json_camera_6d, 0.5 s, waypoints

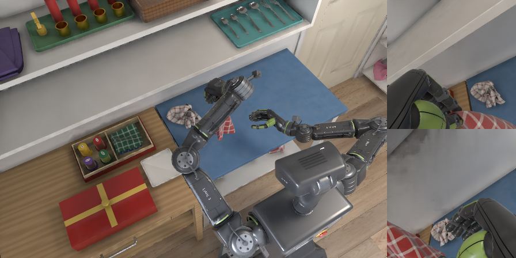R 268 -35 1432, -96 22 18, -9 -84 54, 37, tips 15 21 125, 21 72 125, 4 72 125, -12 73 121, -28 75 109. L 94 -122 1254, -3 47 88, 65 68 -34, 0, tips 16 -38 125, 21 -51 126, 4 -47 125, -13 -47 122, -27 -49 109. Base. Camera 2206, -4 -54 -84
{"right": {"position": [0.268, -0.035, 1.432], "rotation": [-0.268, -0.501, -0.823, -0.088, -0.838, 0.539], "gripper": 0.037, "thumb": [0.015, 0.021, 0.125], "index": [0.021, 0.072, 0.125], "middle": [0.004, 0.072, 0.125], "ring": [-0.012, 0.073, 0.121], "little": [-0.028, 0.075, 0.109]}, "left": {"position": [0.094, -0.122, 1.254], "rotation": [0.761, -0.560, 0.326, 0.647, 0.684, -0.336], "gripper": 0.000, "thumb": [0.016, -0.038, 0.125], "index": [0.021, -0.051, 0.126], "middle": [0.004, -0.047, 0.125], "ring": [-0.013, -0.047, 0.122], "little": [-0.027, -0.049, 0.109]}, "base": [0.000, 0.000, 0.000]}

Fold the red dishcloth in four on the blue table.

{"right": {"position": [0.246, -0.016, 1.423], "rotation": [-0.259, -0.515, -0.817, -0.030, -0.841, 0.540], "gripper": 0.037, "thumb": [0.015, 0.021, 0.125], "index": [0.021, 0.072, 0.125], "middle": [0.004, 0.072, 0.125], "ring": [-0.012, 0.073, 0.121], "little": [-0.028, 0.075, 0.109]}, "left": {"position": [0.076, -0.112, 1.258], "rotation": [0.558, -0.729, 0.396, 0.828, 0.521, -0.209], "gripper": 0.000, "thumb": [0.016, -0.053, 0.120], "index": [0.020, -0.042, 0.122], "middle": [0.004, -0.043, 0.123], "ring": [-0.013, -0.047, 0.122], "little": [-0.028, -0.050, 0.109]}, "base": [0.000, 0.000, 0.000]}
